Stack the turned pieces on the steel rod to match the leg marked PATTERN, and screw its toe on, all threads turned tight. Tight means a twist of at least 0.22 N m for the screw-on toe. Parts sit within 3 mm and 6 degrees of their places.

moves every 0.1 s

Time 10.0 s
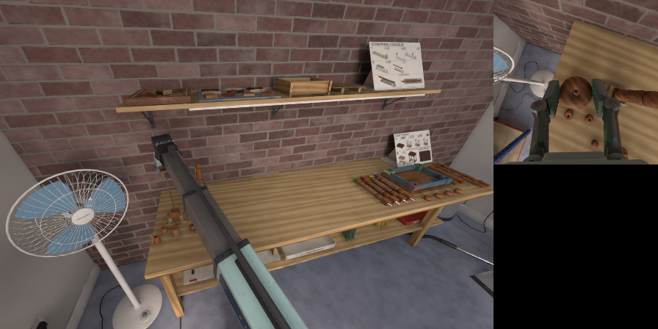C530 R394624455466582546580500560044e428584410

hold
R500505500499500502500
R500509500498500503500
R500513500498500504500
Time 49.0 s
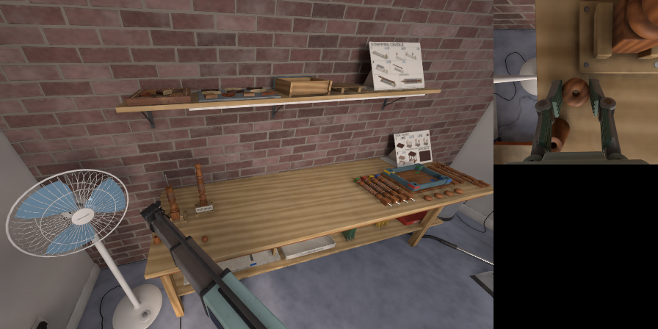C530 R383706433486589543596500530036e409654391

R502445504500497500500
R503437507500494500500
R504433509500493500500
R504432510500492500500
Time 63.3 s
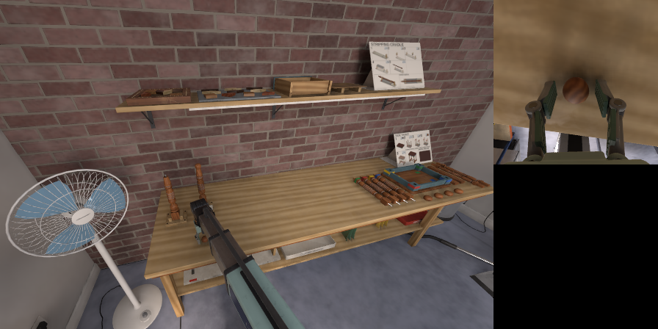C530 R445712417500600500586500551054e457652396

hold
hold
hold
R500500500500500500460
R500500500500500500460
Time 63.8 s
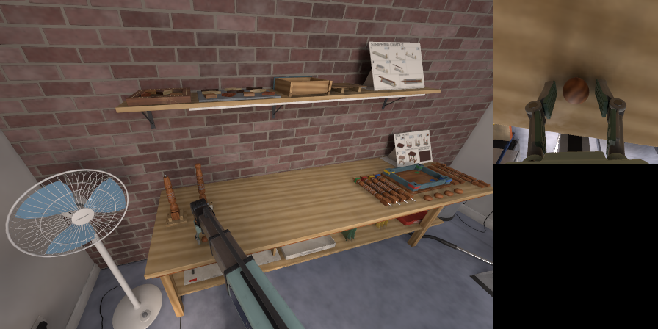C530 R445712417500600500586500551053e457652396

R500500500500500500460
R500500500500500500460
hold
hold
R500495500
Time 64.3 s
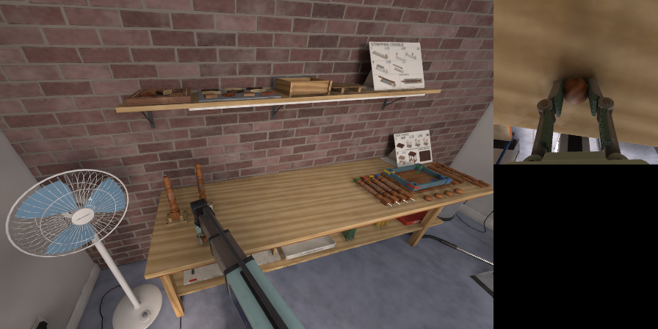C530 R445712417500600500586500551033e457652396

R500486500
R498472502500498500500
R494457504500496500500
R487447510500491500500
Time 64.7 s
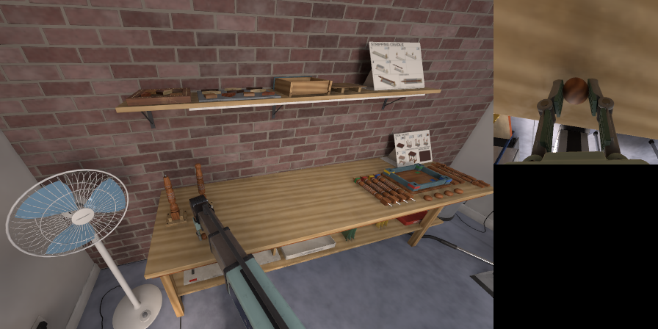C530 R444705417500600500585500553033e457645396

R479441516500486500500
R472441521500481500500
R469441523500479500500
R468441524500478500500
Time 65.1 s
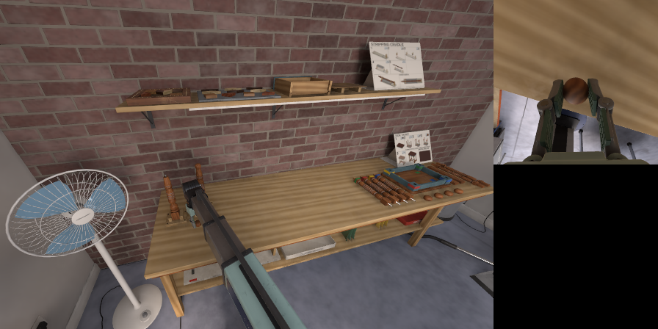C530 R436685423500600500574500568033e449629402

R468441525500478500500
R468441525499478500500
R468441524500478500500
R468441524500478500500
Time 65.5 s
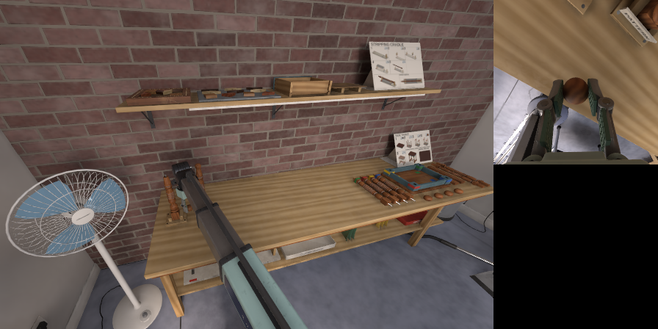C530 R426666431500600500555500584033e439612411

R468441524500478500500
R468441525500478500500
R468441525500478500500
R467442525500479500500
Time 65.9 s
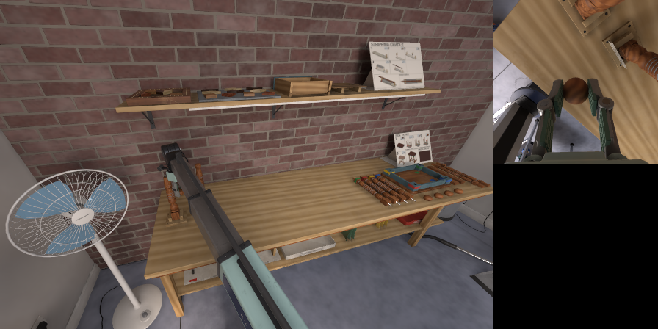C530 R416649438500600500535500594033e429594419

R466445526500479500500
R463453528500482500500
R461464530500486500500
R462476529500491500500
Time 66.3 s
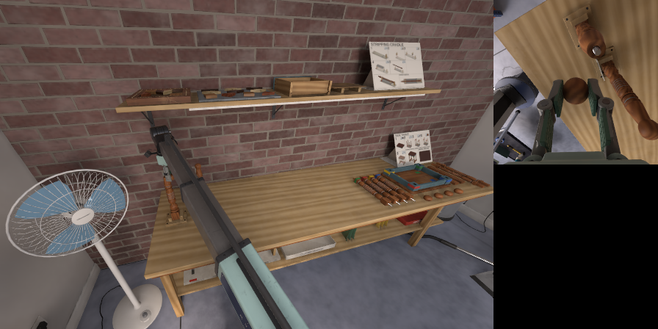C530 R403630448500600500511500599033e417579429

R467487525500495500500
R477495518
R487499510
hold
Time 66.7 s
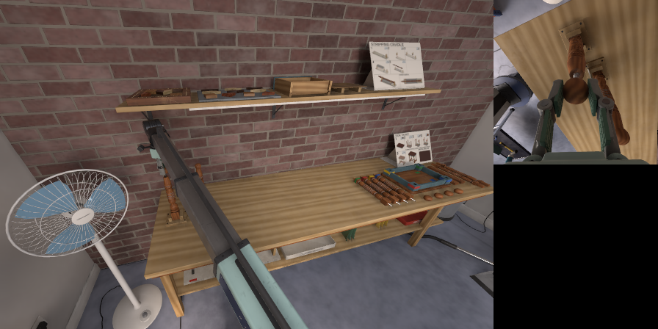C530 R394627455501600500506500600033e409576436

hold
hold
hold
R500502500
R499504500
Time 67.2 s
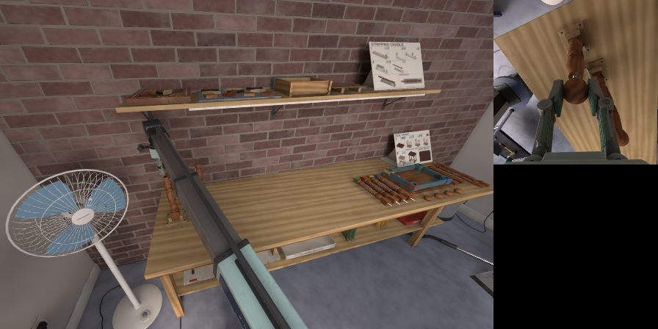C530 R394627455500600500506500600033e408576436

R499505500
R499506500
R500506500
R500506500
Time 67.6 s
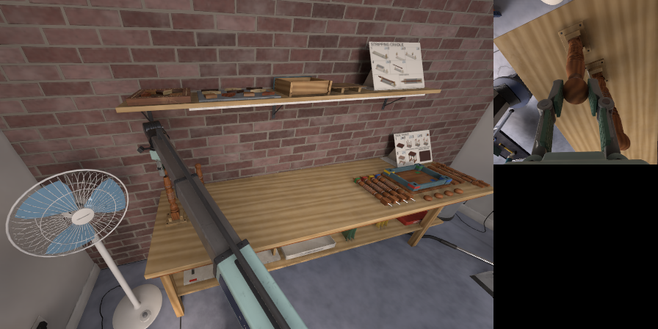C530 R394629455500600500506500600033e408578436

R500506500
R500506500
R500506500
R500505500
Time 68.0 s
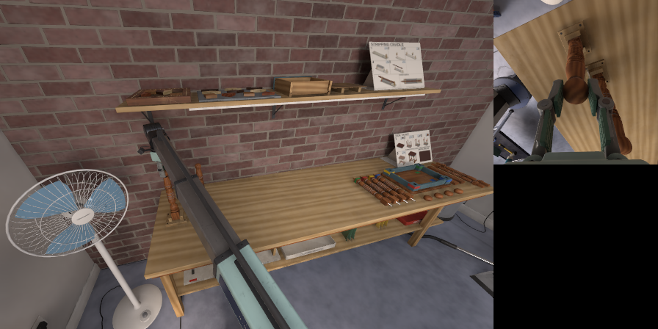C530 R394631455500600500506500600033e408580436

R500504500
R500504500
hold
R499504500
R500500500
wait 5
R499501500
R499501500500501500500
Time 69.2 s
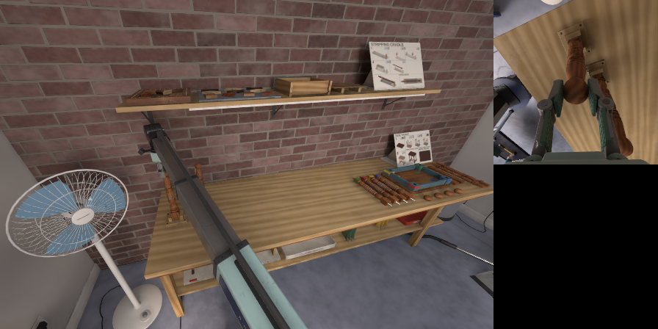C530 R394631455500600500506500600033e408580436

R499501500500511500500
R499501500500524500500
R499501500500543500500
R499501500500558500500
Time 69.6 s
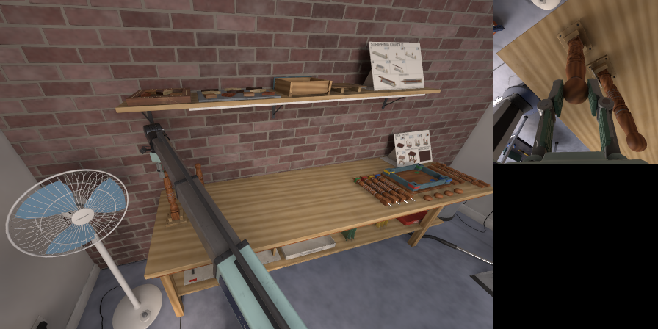C530 R394632455500600500529500596033e408580436

R499501500500567500500
R499501500500571500500
R499501500500573500500
R499501500500573500500
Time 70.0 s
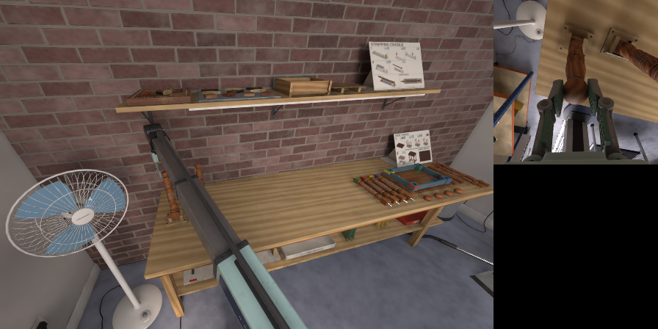C530 R394632455500600500588500548033e408580436

R499501500500573500500
R499501499500573500500
R499501499500574500500
R499501499500574500500
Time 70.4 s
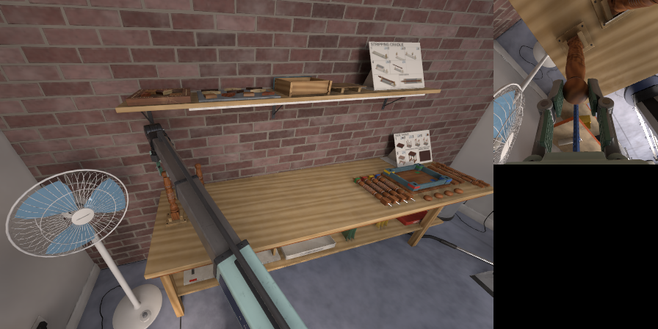C530 R394632455500600500595500468033e408580436

R499501499500573500500
R498501500500573500500
R498501500500573500500
R498501500500574500500
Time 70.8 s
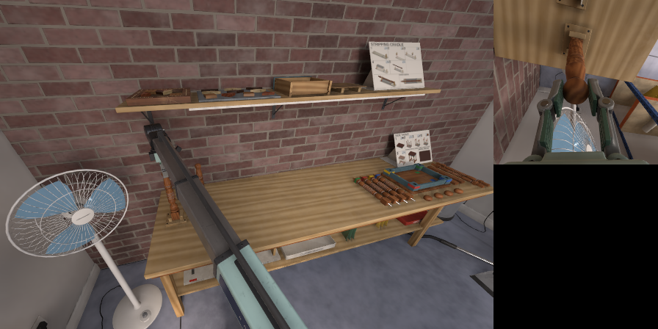C530 R394632455500600500540500408033e408581436

R498501500500574500500
R498501500500571500500
R498501500500561500500
R498501500500549500500
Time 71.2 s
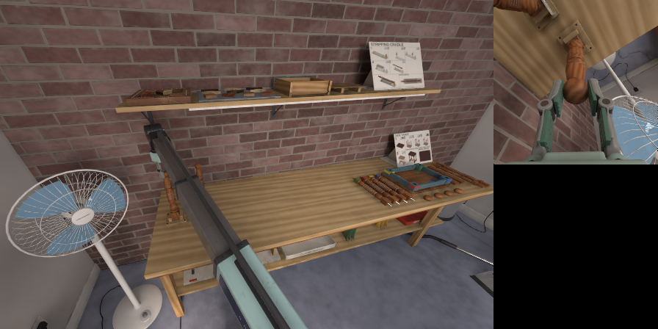C530 R394632455500600500462500408033e408581436

R498501500500531500500
hold
hold
hold
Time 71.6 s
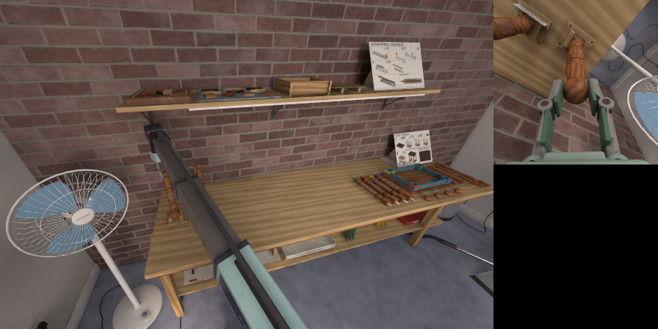C530 R394632455500600500438500421033e408581436

hold
R500500500500500500500
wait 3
R499500500500500500512
hold
hold
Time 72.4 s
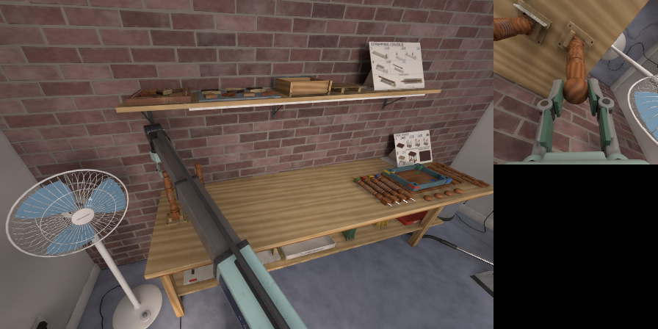C530 R394632455500600500438500421033e409581436

hold
R501500500500499500500
R501501500500493500500
R500501500500484500500
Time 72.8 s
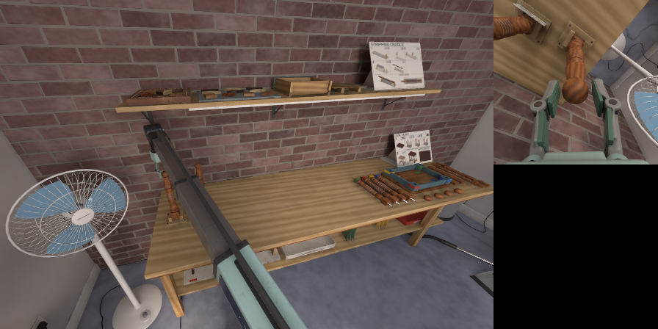C530 R394632455500600500440500420045e409581436

R500501500500466500500
R499500500500449500500
R500500500500436500500
R500500500500430500500
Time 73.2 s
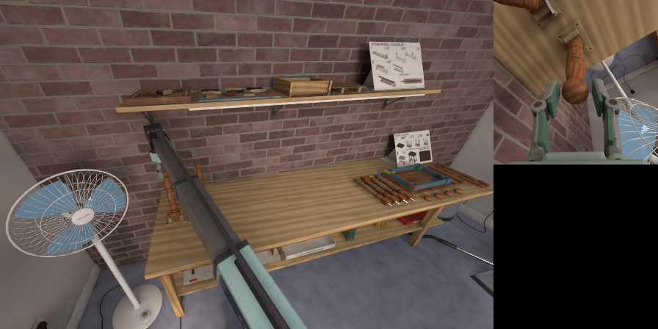C530 R394632455500600500474500403045e408581436

R500500500500427500500
R500500500500427500500
R500500500500427500500
R500500500500427500500
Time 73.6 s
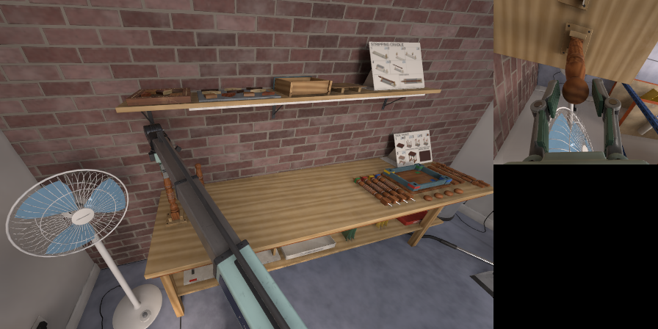C530 R394632455500600500553500415045e409581435

R500500500500427500500
R500500500500427500500
R500500500500427500500
R500500500500427500500
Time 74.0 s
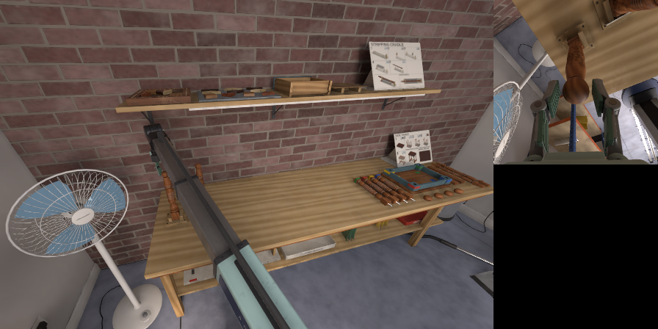C530 R394632455500600500600500492045e409581435

R500500500500427500500
R500500500500427500500
R500500500500427500500
R500500500500427500500
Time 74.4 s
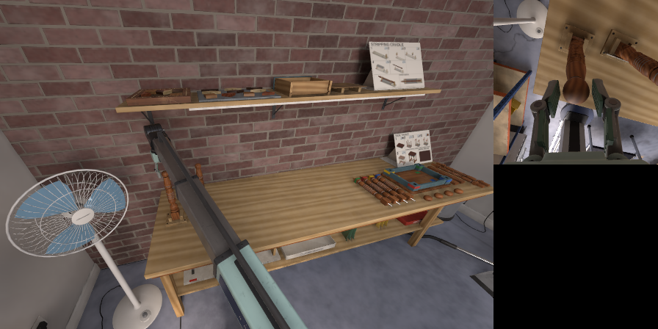C530 R394632455500600500573500568045e409581435

R500500500500427500500
R500500500500427500500
R500500500500427500500
R500500500500426500500
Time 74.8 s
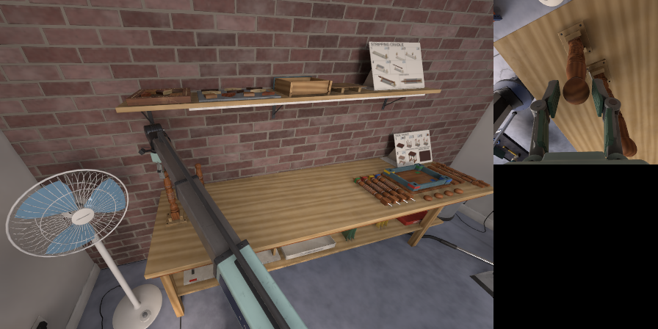C530 R394632455500600500499500600045e409581436

R500500500500426500500
R500500500501427500500
R500500500501427500500
R500500500500427500500
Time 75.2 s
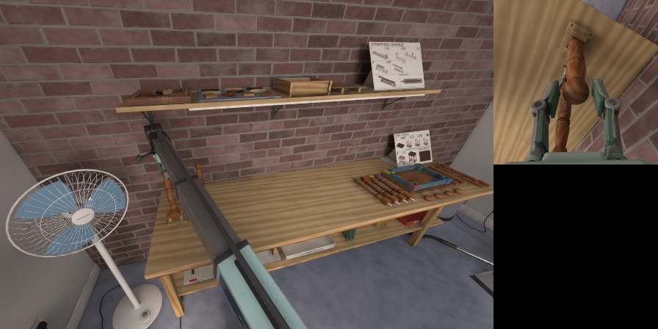C530 R394632455500600500425500567045e409581435

R500500500500427500500
R500500500500428500500
R500500500500436500500
R500500500500448500500
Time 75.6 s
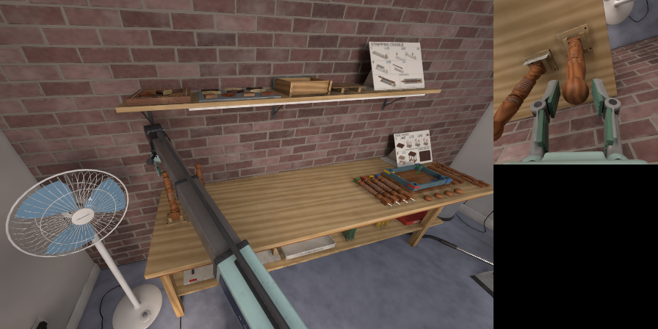C530 R394632455500600500400500492045e409581436

R500500500500466500500
hold
hold
R500500500500498500460
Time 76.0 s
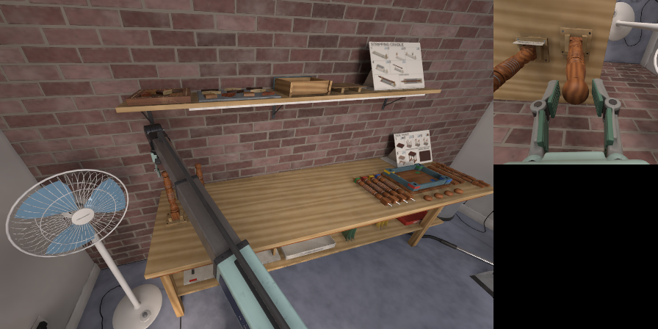C530 R394632455500600500407500463045e409581436

R500500500500499500460
R500500500500500500460
R500500500500500500463
R500500500500501500500
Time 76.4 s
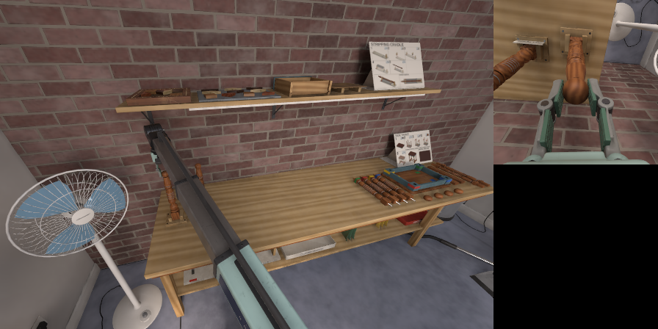C530 R394632455500600500407500463032e409581436

R500500500500509500500
R500500500500521500500
R500500500500539500500
R500500500500555500500
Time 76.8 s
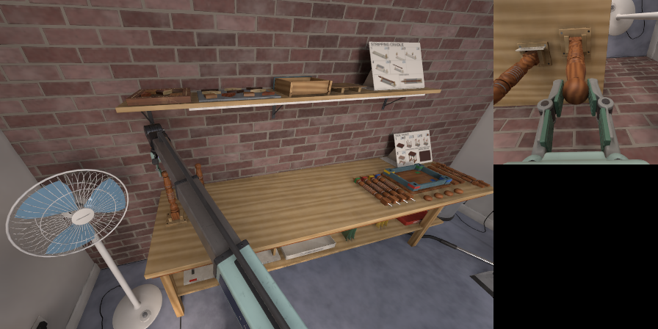C530 R394632455500600500402500482032e409581436

R500501500500566500500
R500501500500570500500
R500501500500572500500
R500501500500572500500
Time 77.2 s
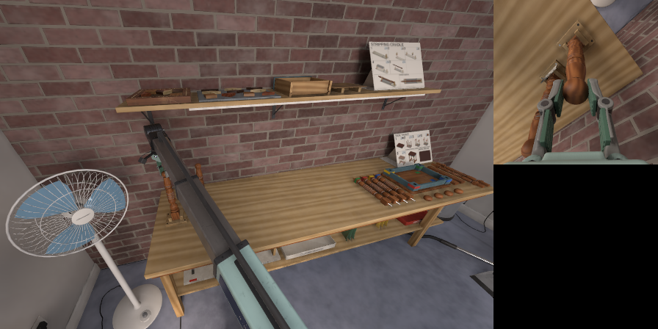C530 R394632455500600500416500555032e409581436

R500501500500573500500
R500501500500573500500
R500501500500573500500
R500501500500572500500
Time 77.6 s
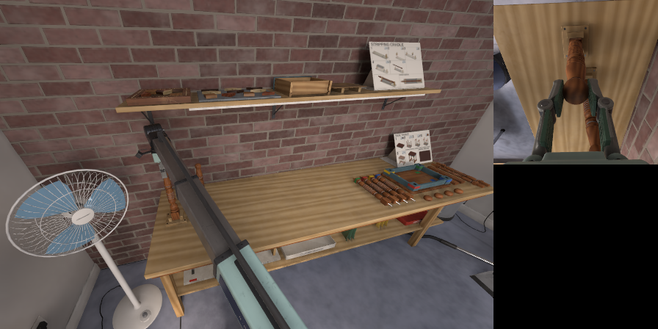C530 R394632455500600500483500599032e409581436

R500501500500572500500
R500501500500572500500
R500501500500573500500
R500501500500573500500
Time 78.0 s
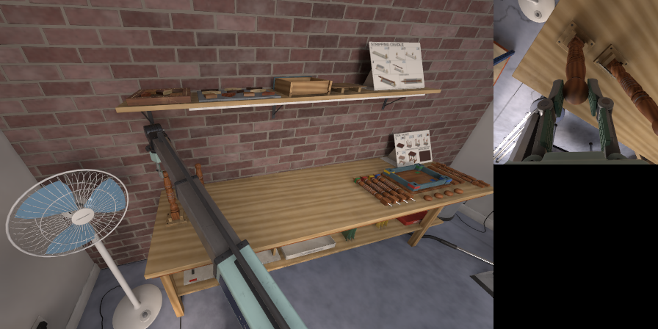C530 R394632455500600500561500580032e409581436

R500501500500573500500
R500501500500572500500
R500501500500572500500
R500501500500573500500
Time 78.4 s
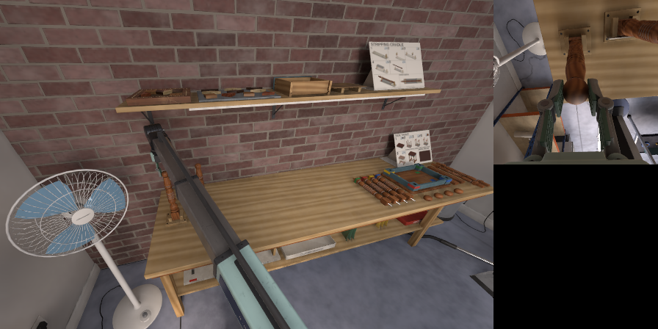C530 R394632455500600500600500510032e409581436

R500501500500573500500
R500501500500573500500
R500501500500572500500
R499501500500572500500
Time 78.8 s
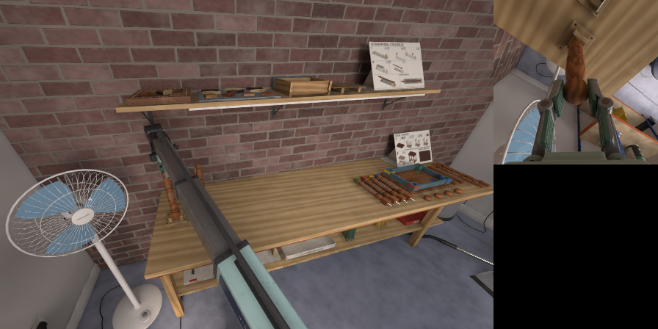C530 R394632455500600500575500433032e409581436

R499501500500572500500
R499501500500573500500
R499501500500573500500
R499501500500572500500
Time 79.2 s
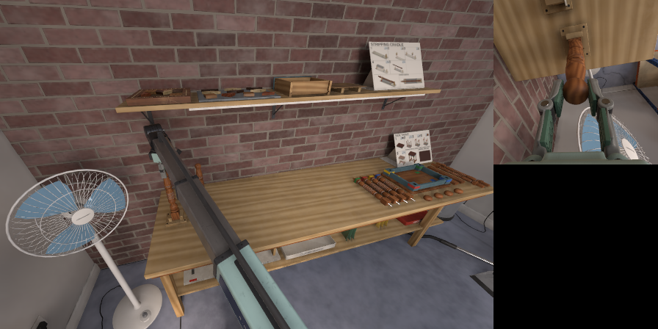C530 R394632455500600500502500400032e408581436

R499501500500563500500
R499501500500551500500
R499501500500534500500
hold
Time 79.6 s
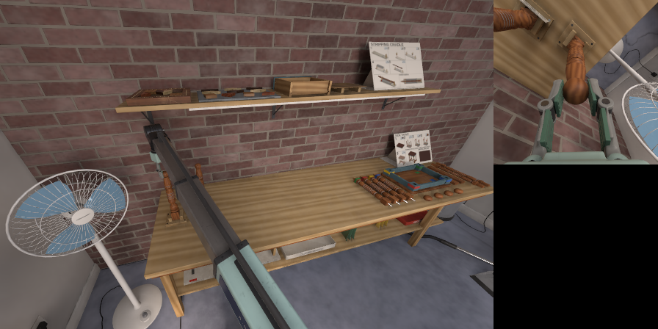C530 R394632455500600500443500418032e408581436

hold
hold
hold
R499501500500500500513
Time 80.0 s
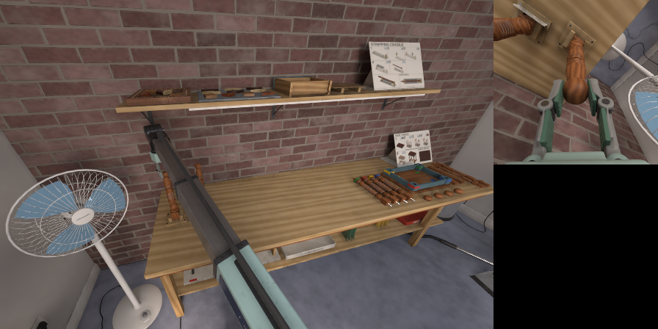C530 R394632455500600500438500422032e408581436

hold
hold
R501499500
R501499500500499500500
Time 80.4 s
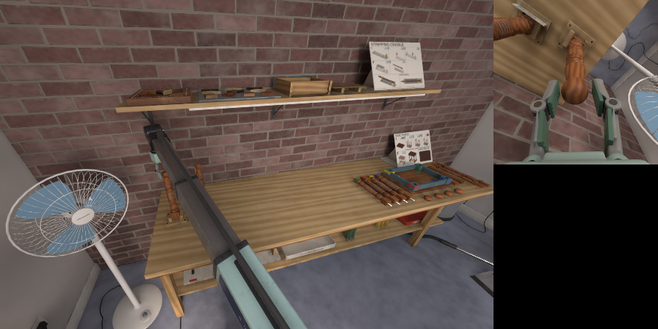C530 R394632455500600500438500422045e408581436

R501500500500493500500
R500500500500484500500
R500500500500467500500
R500500500500449500500
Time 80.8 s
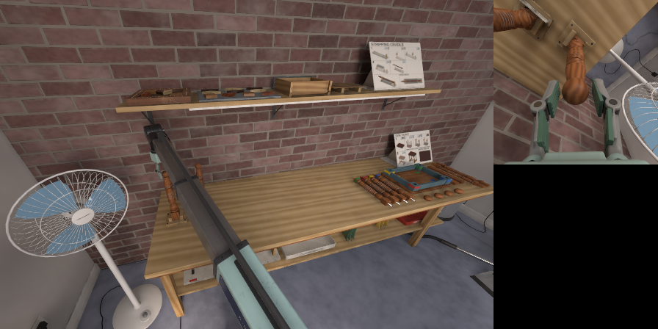C530 R394632455500600500451500413045e408581435

R500500500500436500500
R500500500500429500500
R500500500500427500500
R500500500500427500500
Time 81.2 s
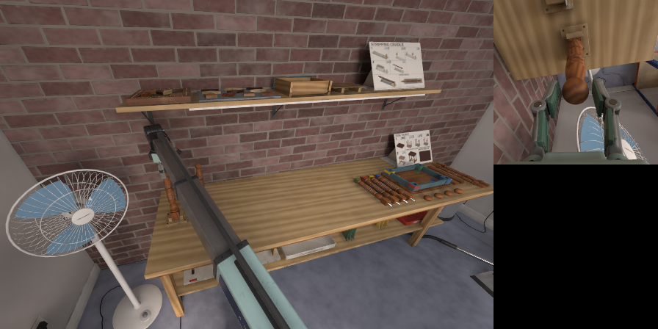C530 R394632455500600500524500403045e409581435

R500500500500427500500
R500500500500427500500
R500500500500427500500
R500500500500427500500
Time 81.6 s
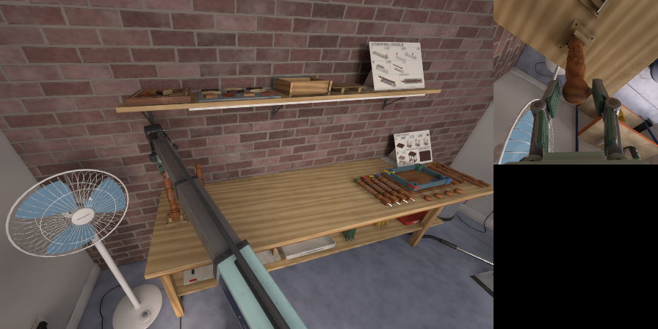C530 R394632455500600500588500452045e409581435

R500500500500427500500
R500500500500427500500
R500500500500427500500
R500500500500427499500
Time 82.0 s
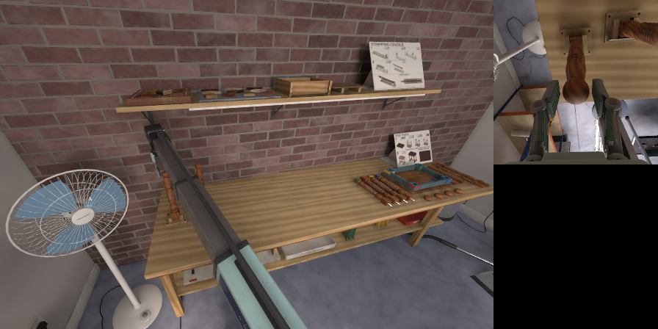C530 R394632455500600500595500532045e409581435

R500500500500427499500
R500500500500427500500
R500500500500427500500
R500500500500427500500
